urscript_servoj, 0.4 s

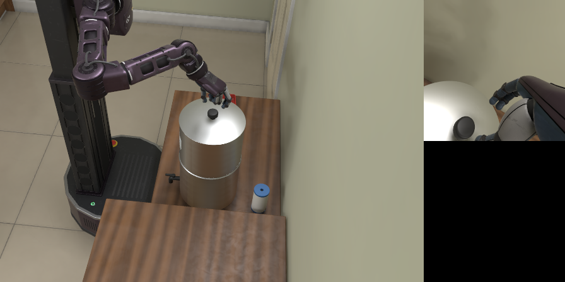R joints 85 84 -80 121 64 -69 51, 453 -336 333, 0 0 -100, 99 -16 0, 47, tips 13 10 104, 20 69 105, 5 70 105, -8 34 56, -18 33 50. Torso joints 741. Base. Camera 521 -1445 1368, -4 67 -74, 99 11 4
servoj([1.4785, 1.4655, -1.3974, 2.1191, 1.1151, -1.2096, 0.8886])
rq_move(107)
set_thumb([0.013, 0.010, 0.104])
set_index([0.020, 0.069, 0.105])
set_middle([0.005, 0.070, 0.105])
set_ring([-0.008, 0.034, 0.056])
set_little([-0.018, 0.033, 0.050])
set_torso([0.741])
set_base([0.000, 0.000, 0.0000])

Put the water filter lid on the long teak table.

servoj([1.4065, 1.4636, -1.4378, 2.1507, 1.0185, -1.1459, 0.9665])
rq_move(104)
set_thumb([0.013, 0.009, 0.104])
set_ring([-0.009, 0.034, 0.056])
set_base([0.000, 0.000, -0.0001])
